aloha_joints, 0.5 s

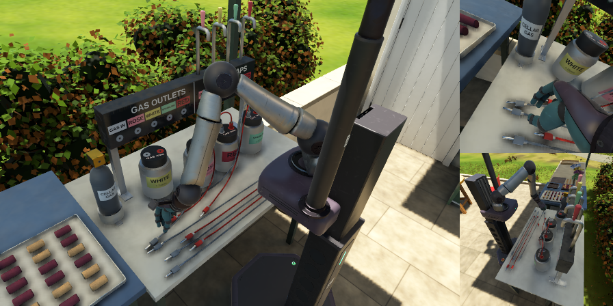R joints -44 60 24 104 78 -42 -17, 340 412 98, -9 25 -96, 97 -18 -13, 20, tips 15 29 125, 24 64 126, 6 65 125, -10 40 66, -21 39 59. Torso joints 770. Base. Camera -287 766 993, 53 -57 -62, -70 -71 5
[-0.764, 1.042, 0.414, 1.820, 1.358, -0.727, -0.296, 0.21, 0.015, 0.029, 0.125, 0.024, 0.064, 0.126, 0.006, 0.065, 0.125, -0.010, 0.040, 0.066, -0.021, 0.039, 0.059, 0.770, 0.000, 0.000, 0.000]

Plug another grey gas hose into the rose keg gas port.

[-0.903, 1.213, 0.360, 1.619, 1.407, -0.843, -0.544, 0.21, 0.015, 0.029, 0.125, 0.024, 0.064, 0.126, 0.006, 0.065, 0.125, -0.010, 0.040, 0.067, -0.021, 0.039, 0.059, 0.770, 0.000, 0.000, 0.000]
